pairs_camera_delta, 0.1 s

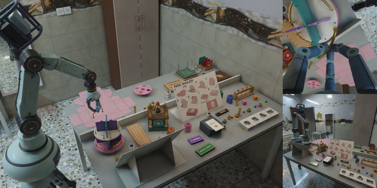R -298 106 1657, 10 86 50, -77 -25 59, 3, tips 0 -12 147, 7 5 146, -6 5 146. Base. Camera 1271, -4 -83 -56

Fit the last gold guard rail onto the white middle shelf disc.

position x=+3 y=+28 z=+19 rotation rx=-0.8 ry=+0.0 rz=-0.3 grip=-3 thumb thumb_x=-1 thumb_y=+11 thumb_z=-5 index index_x=-6 index_y=-7 index_z=-4 middle middle_x=+7 middle_y=-8 middle_z=-5 | base forward=+0 left=+0 turn_left=+0.0
